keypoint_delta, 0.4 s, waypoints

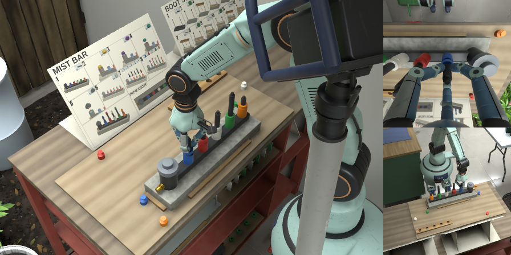R -10 928 807, 3 100 -3, -95 2 -31, 12, tips 0 -14 146, 13 7 146, -12 7 146. Base. Camera 1082, 0 73 68, 100 0 0

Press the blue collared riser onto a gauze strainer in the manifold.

R500504500489501497511500504t500511494i486492491m512493493 B500500500
